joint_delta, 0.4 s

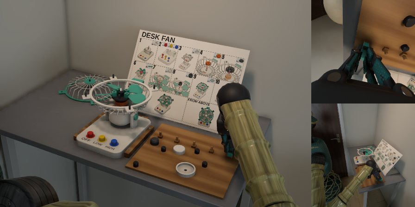R joints 146 97 51 118 -101 -85 31, 603 -604 870, 43 -7 -90, 15 99 0, 13. Torso joints 429. Camera -397 -619 1543, 84 22 -49, 28 -96 4

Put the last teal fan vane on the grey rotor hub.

R509489512495518486489487
